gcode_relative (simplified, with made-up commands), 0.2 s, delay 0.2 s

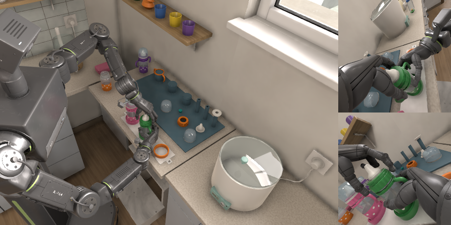R 414 244 72, -48 87 -14, 88 48 0, 52, tips 13 8 105, 18 72 105, 3 72 105, -10 72 102, -23 68 91. L 410 250 119, -3 0 -100, -98 20 3, 67, tips 13 0 105, 20 -79 106, 5 -79 105, -8 -34 54, -18 -32 50. Base. Camera 516 -572 1028, 0 70 -72, 100 5 5

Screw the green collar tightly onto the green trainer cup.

T1 G91 G1 X0.0 Y0.0 Z0.0 A0.0 B0.0 C0.0 S36.7
T2 G91 G1 X0.0 Y0.0 Z0.0 A0.3 B-0.1 C6.4 S67.0
